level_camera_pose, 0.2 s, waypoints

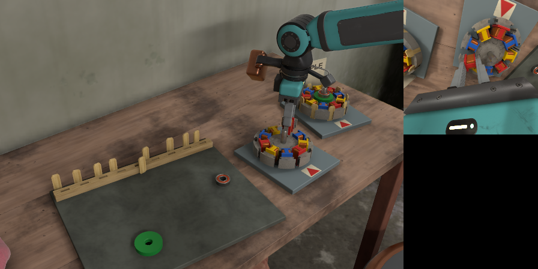R 226 619 964, 0 100 0, -35 0 -94, 24. Camera 710, 0 57 82, 100 0 0
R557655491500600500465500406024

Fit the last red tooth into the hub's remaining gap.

R557659491500600500464500407000
